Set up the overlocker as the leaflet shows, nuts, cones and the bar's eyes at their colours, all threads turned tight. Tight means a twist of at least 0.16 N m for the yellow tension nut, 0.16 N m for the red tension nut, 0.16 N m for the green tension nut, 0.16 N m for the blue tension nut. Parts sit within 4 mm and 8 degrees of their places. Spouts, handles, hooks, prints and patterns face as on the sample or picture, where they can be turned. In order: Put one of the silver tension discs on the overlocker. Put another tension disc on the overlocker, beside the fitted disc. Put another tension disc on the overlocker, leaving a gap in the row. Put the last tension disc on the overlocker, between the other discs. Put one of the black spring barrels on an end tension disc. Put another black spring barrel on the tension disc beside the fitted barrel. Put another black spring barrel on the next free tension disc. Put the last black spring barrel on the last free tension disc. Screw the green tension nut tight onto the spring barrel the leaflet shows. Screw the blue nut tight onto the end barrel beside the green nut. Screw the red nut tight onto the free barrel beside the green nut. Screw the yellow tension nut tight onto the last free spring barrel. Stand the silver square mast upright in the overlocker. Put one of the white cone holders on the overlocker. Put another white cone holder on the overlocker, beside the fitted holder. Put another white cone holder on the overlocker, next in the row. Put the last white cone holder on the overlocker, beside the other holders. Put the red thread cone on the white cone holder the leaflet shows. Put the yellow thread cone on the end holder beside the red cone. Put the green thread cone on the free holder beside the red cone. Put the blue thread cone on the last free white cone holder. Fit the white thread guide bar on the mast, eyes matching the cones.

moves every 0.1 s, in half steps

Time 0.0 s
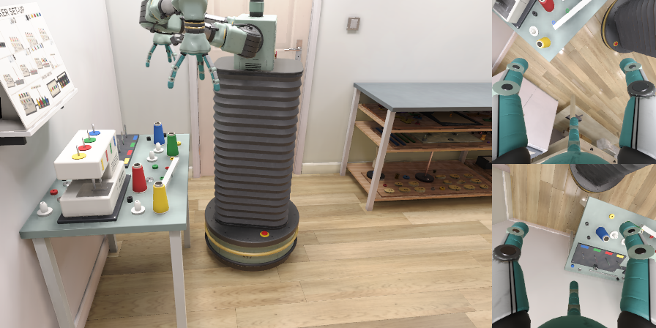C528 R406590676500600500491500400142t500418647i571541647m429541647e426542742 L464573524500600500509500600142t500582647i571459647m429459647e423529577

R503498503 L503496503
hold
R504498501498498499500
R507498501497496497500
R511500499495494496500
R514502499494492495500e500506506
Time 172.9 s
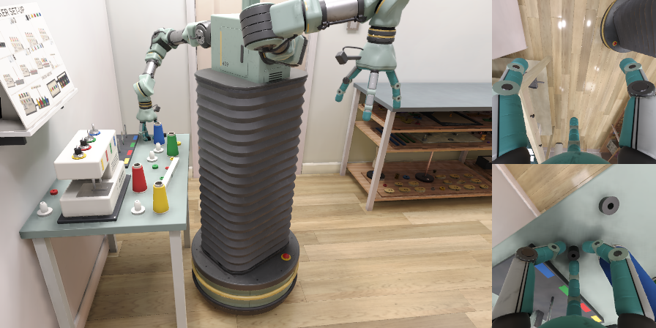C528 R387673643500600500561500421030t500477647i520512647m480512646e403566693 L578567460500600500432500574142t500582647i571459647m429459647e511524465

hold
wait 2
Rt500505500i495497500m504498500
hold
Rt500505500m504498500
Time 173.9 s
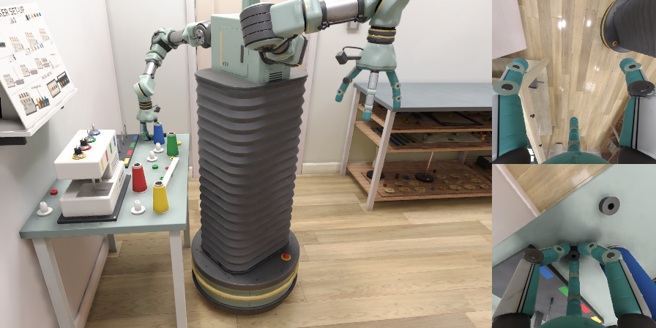C528 R387673643500600500561500421016t500484647i513508647m485509647e403567693 L578567459500600500432500574142t500582647i571459647m429459647e511524465

Rt500503498i496497497m504497497
Rt500507496i492495494m509495495 L502498502
Rt500509496i491495494m511494495
Rt500507497i493496496m508496496
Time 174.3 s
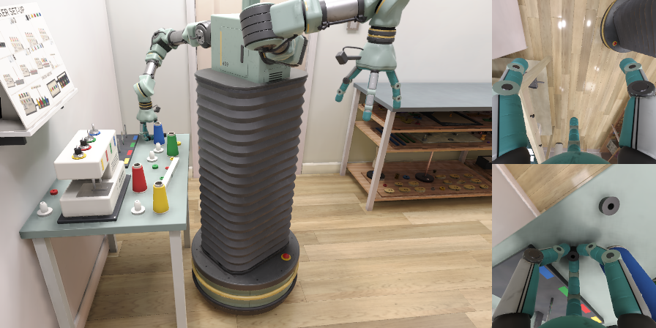C528 R387673643500600500561500421014t500484646i511507646m486508646e403567693 L578567459500600500432500574142t500582647i571459647m429459647e511524465

Ri494496497m507496497
hold
hold
R498478500498498500500
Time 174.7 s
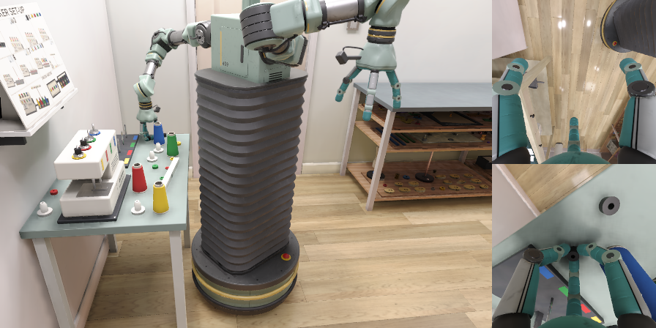C528 R387673643500600500561500421014t500485646i512507646m486508646e403567693 L578567460500600500432500574142t500582647i571459647m429459647e511524465

R494458497498494498500
R484434486497486496500
R476424473497478494500
R472420457497476492500
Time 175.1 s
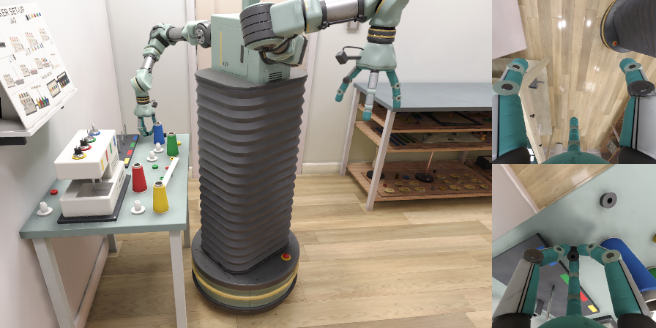C528 R385665641502600499565498424014t500485646i512507646m486508646e401560692 L578567460500600500432500574142t500582647i571459647m429459647e511524465

R472424441497476494500
R475426421497476496500
R481426404498476498500
R485426389498476500500
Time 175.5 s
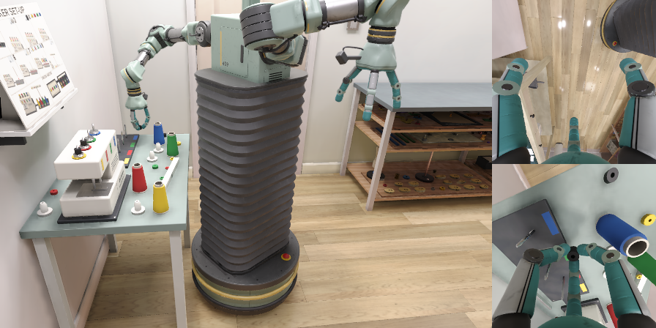C528 R380653630505600498575495434014t500485646i512507646m486508646e400564690 L578567460500600500432500574142t500582647i571459647m429459647e511524465

R490426380500476502500i494495497m507495496
R493426374501476504500
R495428372501478504500
R495428370501478504500
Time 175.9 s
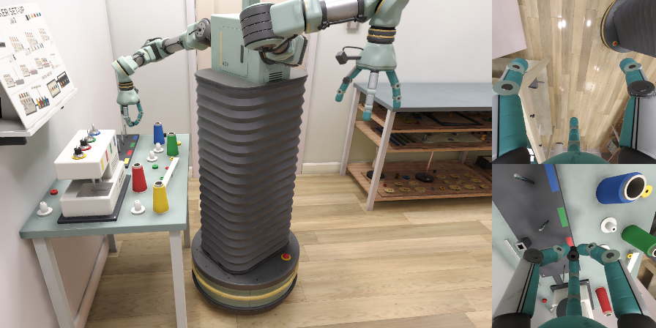C528 R379641609504600499583496445014t500484646i512507646m486508646e395578678 L578567460500600500432500574142t500582647i571459647m429459647e511524465

R497430369501478504500
R497428369501478504500
R497428369501478504500
R497428369500478502500
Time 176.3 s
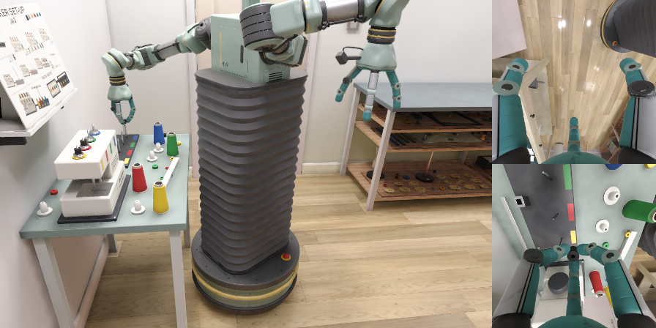C528 R378630588502600499589498455014t500484646i512507646m486508646e385582657 L578567459500600500432500574142t500582647i571459647m429459647e511524465

R497430369498478502500
R497430369498478502500
R497430369498478502500e475470358
R497430369500478502500e485466355
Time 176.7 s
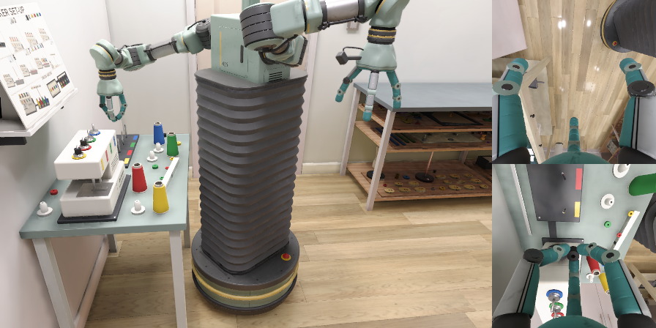C528 R377619566501600499594498467014t500484646i512507646m486508646e379578634 L578567459500600500432500574142t500582647i571459647m429459647e511524465

R497432371500478502500e493462356
R497438371500478502500e500450361
R494444376498478502500t500507497i494495497m506494497e507448370
R492452380498480502500e517458373
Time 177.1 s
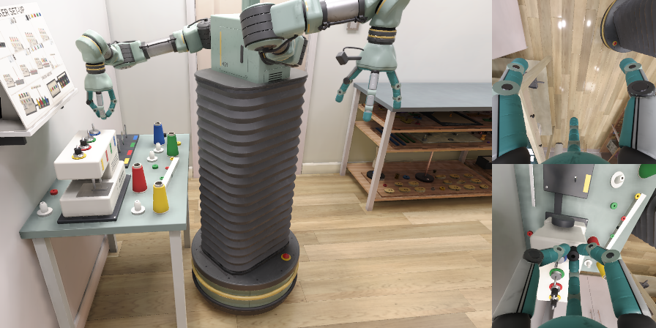C528 R376609544501600500598499479014t500484646i512507646m486508646e378570612 L578567459500600500432500574142t500582647i571459647m429459647e511524465

R489462386498480502500
R488480391498478502500t500508496i493494495m508494495e537482380
R487494399498478502500t500509496i492493495m510493495e542488388
R490510427498484502500t500510496i491493495
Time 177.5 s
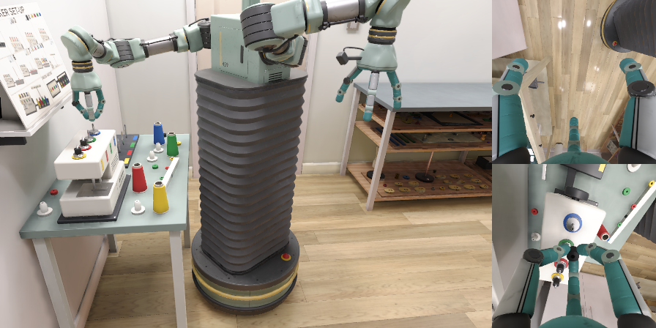C528 R374605525500600500600500491014t500484646i512507646m486508646e383565593 L579567459500600500432500574142t500582647i571459647m429459647e512524465

R496518458498490502500i492493495m510493495
R498516486
R500508498498498500500t500507497i495495497m506495497
hold
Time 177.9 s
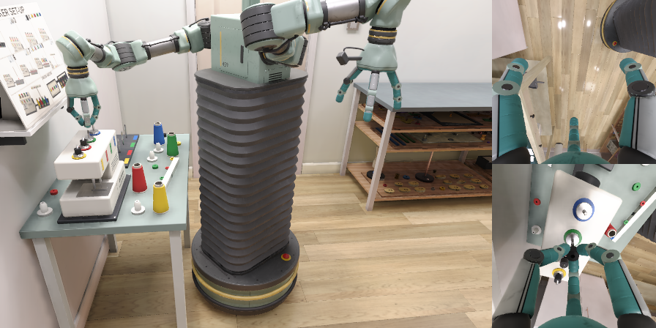C528 R373607519500600500600500496014t500484647i512506646m486508646e386567587 L579567459500600500432500574142t500582647i571459647m429459647e512524465

hold
Ri495495497m507495496
hold
hold
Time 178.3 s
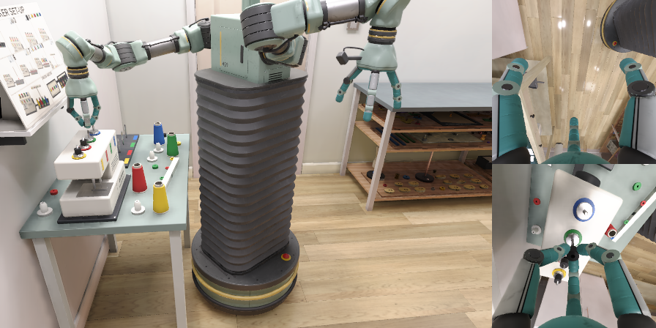C528 R373608519500600500600500496014t500484647i512507646m486508646e386567587 L579567459500600500432500574142t500582647i571459647m429459647e512524465

hold
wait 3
R501496506
hold
R499496506
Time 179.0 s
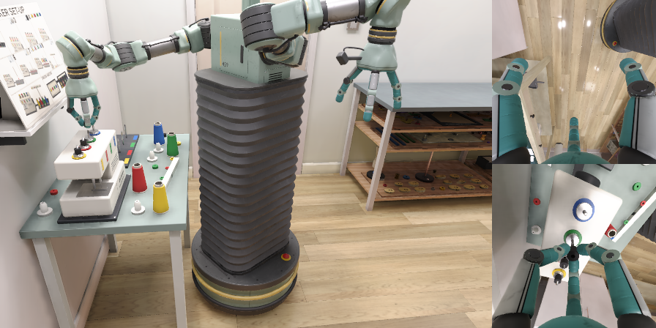C528 R373608520500600500600500496014t500484647i512507646m486508646e386567587 L579567459500600500432500574142t500582647i571459647m429459647e512524465

hold
hold
Rt499508496i496495497
hold
R500500502
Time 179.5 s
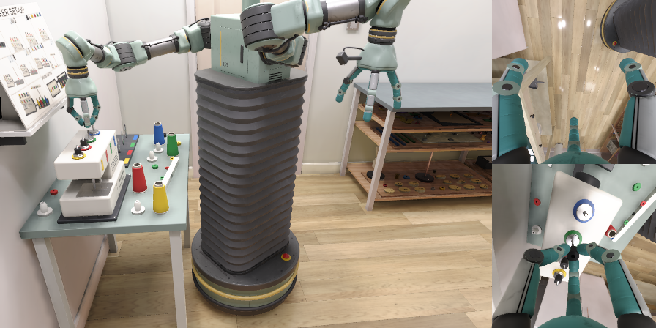C528 R373608520500600500600500496014t500485646i512507646m486508646e386567587 L578567459500600500432500574142t500582647i571459647m429459647e512524465

R500504502
R500508500
R500512502
R500512502
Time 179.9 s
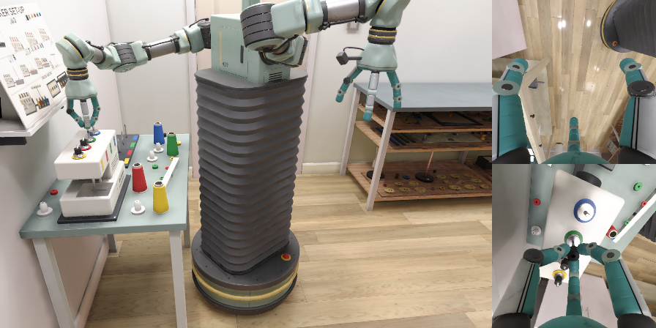C528 R373609519500600500600500496014t500485646i513507646m486508646e386568587 L579567459500600500432500574142t500582647i571459647m429459647e512524465

R501512504
R501512504500500500500
R503512504
R503512504
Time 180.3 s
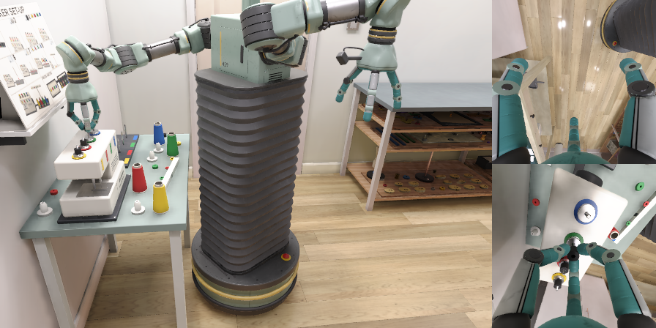C528 R373611519500600500600500496014t500485646i513507646m486508646e387570587 L579567459500600500432500574142t500582647i571459647m429459647e512524465

R503512504
R501512504
R500512502
R500512502
